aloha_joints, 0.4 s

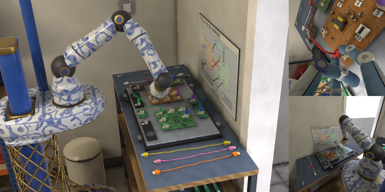R joints -3 52 -35 104 69 84 19, 485 1 84, 1 75 -66, 0 -66 -75, 23, tips 0 29 102, 15 4 150, -14 4 149. Torso joints 590. Base. Camera 116 -1710 1053, 15 86 -49, 98 -21 -6
[-0.049, 0.907, -0.616, 1.813, 1.205, 1.463, 0.333, 0.16, 0.000, 0.029, 0.102, 0.015, 0.004, 0.150, -0.014, 0.004, 0.149, 0.590, 0.000, 0.000, 0.000]

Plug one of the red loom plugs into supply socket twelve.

[-0.049, 0.911, -0.612, 1.821, 1.210, 1.455, 0.324, 0.06, 0.000, 0.028, 0.103, 0.002, 0.002, 0.144, -0.001, 0.002, 0.144, 0.590, 0.000, 0.000, 0.000]
